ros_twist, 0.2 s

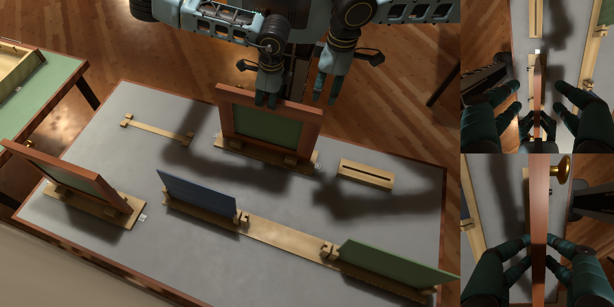R 333 63 263, -2 0 -100, -100 -1 2, 13, tips 19 -13 130, 19 16 131, -19 16 131, -19 -13 131. L 330 206 361, 0 0 -100, 100 1 0, 48, tips 18 32 131, 19 -32 131, -19 -32 132, -19 32 131. Base. Camera 875 212 910, -46 -25 -85, -38 92 -6

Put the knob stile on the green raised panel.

right_twist: {linear: {x: -0.006, y: 0.002, z: 0.011}, angular: {x: 0.00, y: 0.00, z: 0.00}}
right_gripper: {position: 0.018}
right_thumb: {thumb_x: 0.000, thumb_y: -0.043, thumb_z: 0.006}
right_index: {index_x: 0.000, index_y: 0.053, index_z: 0.011}
right_middle: {middle_x: 0.000, middle_y: 0.053, middle_z: 0.011}
right_ring: {ring_x: 0.000, ring_y: -0.048, ring_z: 0.011}
left_twist: {linear: {x: 0.000, y: 0.000, z: 0.000}, angular: {x: 0.00, y: 0.00, z: 0.00}}
left_gripper: {position: 0.048}
left_thumb: {thumb_x: 0.000, thumb_y: 0.000, thumb_z: 0.000}
left_index: {index_x: 0.000, index_y: 0.000, index_z: 0.000}
left_middle: {middle_x: 0.000, middle_y: 0.000, middle_z: 0.000}
left_ring: {ring_x: 0.000, ring_y: 0.000, ring_z: 0.000}
cmd_vel: {linear: {x: 0.000, y: 0.000}, angular: {z: 0.00}}
